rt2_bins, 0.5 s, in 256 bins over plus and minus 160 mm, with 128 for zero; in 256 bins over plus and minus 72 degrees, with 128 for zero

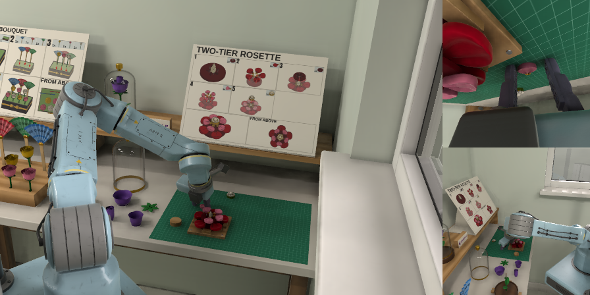R 540 189 16, 33 9 -94, -28 96 0, 34. Camera -261 -729 775, 61 67 -42, 75 -66 5

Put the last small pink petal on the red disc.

0 128 129 128 128 128 128 186
